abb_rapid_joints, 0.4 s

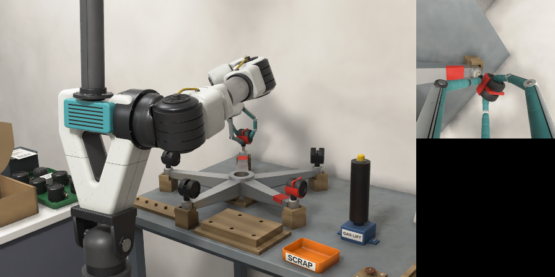R joints 102 2 -108 44 -96 57 -136, 844 76 127, 54 4 -84, 84 7 54, 33, tips 0 -17 198, 22 13 199, -22 13 199. Torso joints 276. Base. Camera -969 -926 727, 81 52 -28, 53 -85 -4
MoveAbsJ [102.2,1.7,-107.8,44.2,-95.6,57.2,-136.3], vmax, fine, tool0;
g_MoveTo 32.7;
Set_thumb [0.0,-17.1,197.8];
Set_index [22.4,12.6,199.5];
Set_middle [-22.0,12.8,199.5];
Set_torso [275.5];
Set_base [0.0,0.0,0.0];

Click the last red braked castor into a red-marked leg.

MoveAbsJ [102.0,1.7,-108.0,44.3,-95.7,57.0,-136.1], vmax, fine, tool0;
g_MoveTo 17.2;
Set_thumb [0.0,-8.9,195.6];
Set_index [-13.6,3.6,186.5];
Set_middle [12.3,3.0,187.0];
Set_base [0.2,0.2,0.0];
